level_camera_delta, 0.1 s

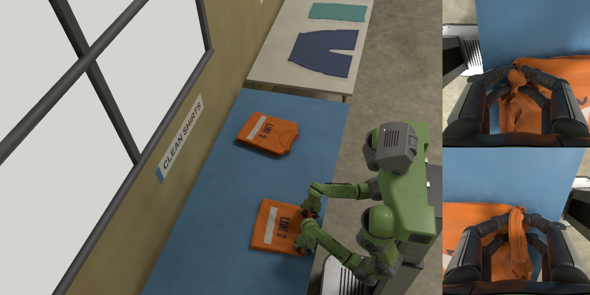R 243 1872 1049, -9 100 2, 96 9 -28, 8, tips 18 -14 143, 18 10 142, -18 10 142, -18 -11 142. L 182 1871 842, -9 100 3, -95 -9 28, 7, tips 18 14 143, 18 -8 141, -18 -13 143, -18 12 142. Base. Camera 2710, -10 76 64, 99 13 0

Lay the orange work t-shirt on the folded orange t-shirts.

R499502501500500499528t500489504i500516505m500515505r500485505 L497502500500500500531t500511504i500483506m500488504r500514505 B500500500
